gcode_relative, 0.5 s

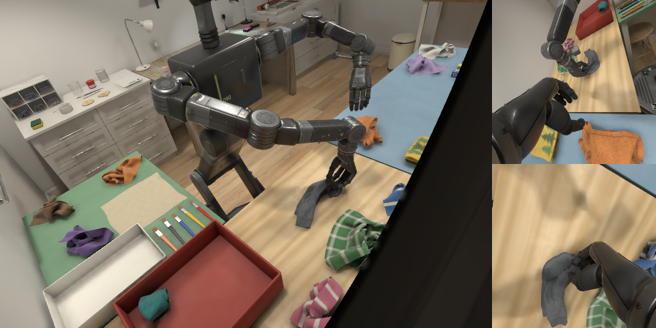R 412 95 842, -22 -71 -67, 21 64 -74, 2, tips 15 41 123, 21 57 125, 4 58 125, -13 53 122, -27 55 109. L 331 374 1002, 4 -7 -100, -47 88 -8, 44, tips 15 -17 124, 21 -76 126, 4 -77 125, -13 -77 122, -28 -79 109. Base. Camera 843 -561 1619, -63 44 -64, 68 72 -17

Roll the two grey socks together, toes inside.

T1 G91 G1 X1.1 Y3.7 Z0.2 A12.9 B-3.8 C-0.4 S15.0
T1 M100 (thumb) -1.8 -21.5 5.9
T1 M100 (index) 0.5 11.5 2.3
T1 M100 (middle) -0.2 7.6 1.9
T1 M100 (ring) 0.0 9.4 0.0
T1 M100 (little) -0.6 9.5 0.0
T2 G91 G1 X0.1 Y-0.6 Z0.2 A0.0 B0.0 C0.0 S44.4
